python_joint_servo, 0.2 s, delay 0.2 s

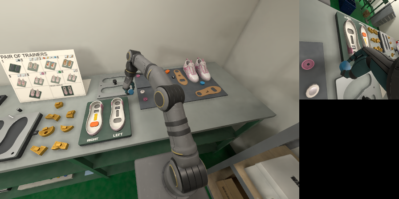R joints -2 45 20 51 8 89 -112, 539 154 903, 23 -15 -96, -58 77 -26, 18, tips 13 19 104, 13 60 106, 6 37 54. Torso joints 420. Base. Head -12 48. Camera 17 143 1391, 65 -14 -74, -21 -98 0
arm.servo_j([-0.035, 0.786, 0.357, 0.896, 0.137, 1.545, -1.962])
arm.gripper.move(0.018)
arm.move_thumb(0.013, 0.019, 0.104)
arm.move_index(0.013, 0.060, 0.106)
arm.move_middle(0.006, 0.037, 0.054)
torso.move(0.420)
base.move(0.000, 0.000, 0.000)
head.move(-0.209, 0.839)

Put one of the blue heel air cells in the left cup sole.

arm.servo_j([-0.215, 0.800, 0.428, 0.870, -0.009, 1.618, -2.246])
arm.gripper.move(0.002)
arm.move_thumb(0.013, 0.026, 0.103)
arm.move_index(0.014, 0.053, 0.104)
